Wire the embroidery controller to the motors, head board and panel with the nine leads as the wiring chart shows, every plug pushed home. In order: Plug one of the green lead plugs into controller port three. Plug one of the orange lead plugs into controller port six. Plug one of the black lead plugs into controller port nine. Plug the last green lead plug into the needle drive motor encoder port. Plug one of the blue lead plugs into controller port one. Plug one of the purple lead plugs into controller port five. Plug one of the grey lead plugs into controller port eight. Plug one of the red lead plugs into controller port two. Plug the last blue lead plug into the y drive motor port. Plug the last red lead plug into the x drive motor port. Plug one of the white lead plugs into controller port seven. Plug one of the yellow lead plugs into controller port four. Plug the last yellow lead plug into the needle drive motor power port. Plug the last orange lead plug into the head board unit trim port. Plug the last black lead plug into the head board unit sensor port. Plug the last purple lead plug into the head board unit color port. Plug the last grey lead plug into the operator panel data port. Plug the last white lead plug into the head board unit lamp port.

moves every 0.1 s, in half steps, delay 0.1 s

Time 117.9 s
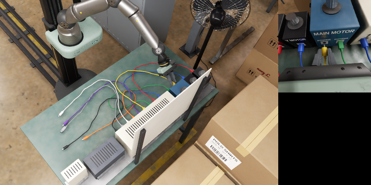C559 R574842472547573451427500431017e483749543

hold
hold
R499500497
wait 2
R503500497
R507500494
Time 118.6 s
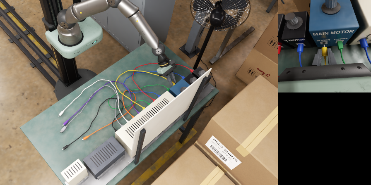C559 R573842472547573451427500431017e483749542

R510500491
R510500489
R514500486e504510478
R518500481e505512476
R514500484e504510484
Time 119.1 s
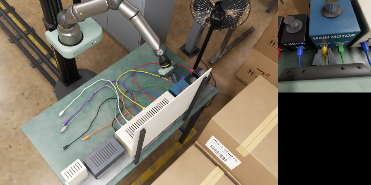C559 R576842470546574451427500432017e484751538

R511500487499500497500e503508492
Re503504499
R507500492
hold
R504500495
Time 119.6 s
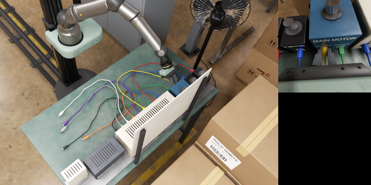C559 R577842469546574451427500432017e484751537

R501500498497500497510
R500500500
hold
R500500500500500500500
R499496502
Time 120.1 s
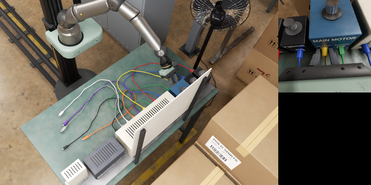C559 R577842469546573450427500432027e484751538

R490480509
R481462516500502500500
R469456510500516500500
R455464496500532500494
R428472469500540500500
